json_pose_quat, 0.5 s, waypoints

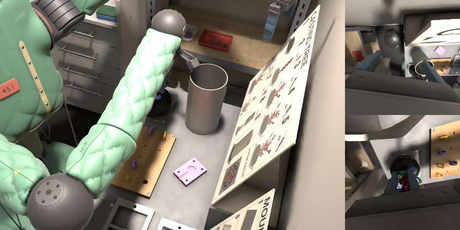R 494 244 100, -5 1 -100, 26 -96 -2, 28. L 721 416 321, 0 0 -100, 0 -100 0, 110. Camera 950 -413 899, -35 55 -76, 81 58 5
{"right": {"position": [0.494, 0.244, 0.100], "rotation": [0.006, -0.991, -0.133, 0.026], "gripper": 0.028}, "left": {"position": [0.721, 0.416, 0.321], "rotation": [0.001, 1.000, 0.000, -0.001], "gripper": 0.110}}

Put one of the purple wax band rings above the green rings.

{"right": {"position": [0.498, 0.230, 0.149], "rotation": [0.008, -0.991, -0.134, -0.011]}}
